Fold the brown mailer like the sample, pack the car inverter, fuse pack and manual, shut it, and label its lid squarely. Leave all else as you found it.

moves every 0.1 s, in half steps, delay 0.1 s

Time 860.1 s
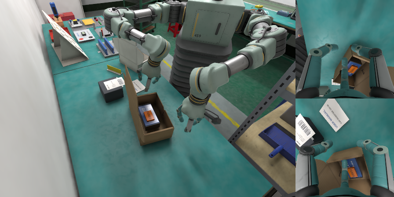C546 R504629408480596520576528441070t500457647i537521646m463521646e465562443 L549628338500600500470500404040t500528647i524486647m476486646e609554372

R437498614516534519500
R432504611514534520500
R433514605514532518500
R445546584511526514500
R462572558508518511500
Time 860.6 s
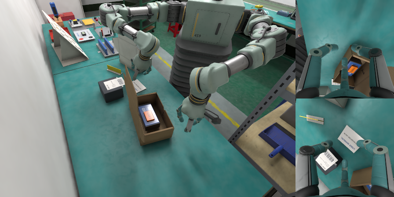C546 R490631430474590534556543429070t500457647i537521646m463521646e457563459 L549628338500600500470500404040t500528647i524486647m476486646e609554372

R482566532
R494540513
hold
hold
hold
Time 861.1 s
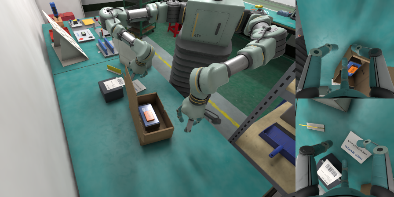C546 R487640434473589537552546428070t500457647i537521646m463521646e456568461 L549628337500600500470500404040t500528647i524486647m476486646e609554372

hold
R502506502t500491500i507505500m493504500
R502516502t500483500i515509500m485509500
R502524502t500483500i515509500m485509500
R505526503
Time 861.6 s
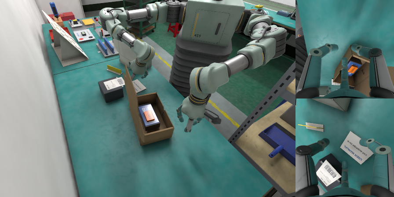C546 R487643434474589537552546428098t500442647i549528647m451528647e456570461 L549628338500600500470500404040t500528647i524486647m476486646e609554372

R505526503
R505528503i502501500
R502528502
R502528502
R502524502
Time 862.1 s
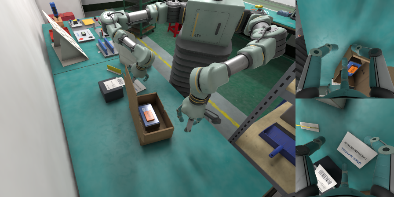C546 R488649434473589537552546428108t500438647i553531647m447531646e457573460 L549628338500600500470500404040t500528647i524486647m476486646e609554372

R502522502
R502516502
R502514502
R502510502
R502510502
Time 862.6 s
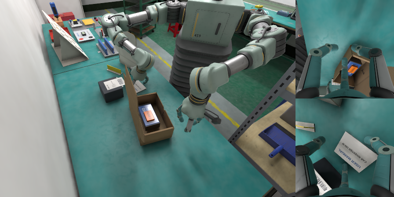C546 R488653434473589537552546428108t500438647i554531647m447531646e457576459 L549628338500600500470500404040t500528647i524486647m476486646e609554372

hold
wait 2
Ri500503500
Rm499503501
L502498502
Ri500504500m499504501
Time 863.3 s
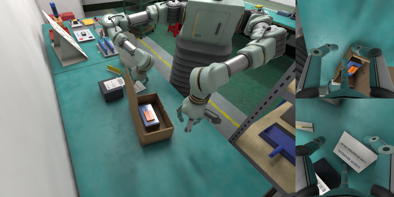C546 R488653434474589536552545427107t500438647i554529646m447529646e457576460 L549628338500600500470500404040t500528647i524486647m476486646e609554372

hold
L500498502
Ri500505500m499505500
hold
hold
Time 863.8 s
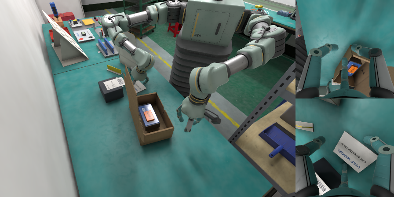C546 R488653434473589536552545427107t500438647i554530646m447530647e457576460 L548628338500600500470500404040t500528647i524486647m476486646e609554372

Rt500505500i495500501m503501500
Rt500513500i489495500m510496500
Rm510495500
Ri489495500m511495500
Rt500503500i495498500m510496500
Rt500503500i500501500m500502500
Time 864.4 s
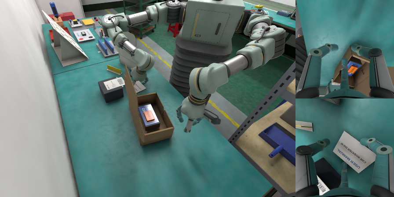C546 R488654434474589536552545428086t500451647i545525646m454525647e457577460 L548628337500600500470500404040t500528647i524486647m476486646e609554372

Rt500503500m500502500
Rt500500499i498500500m502501500
Rt500503500i493497500m508497500
Rt500504500i491496500m510496500
Rt500504500
hold
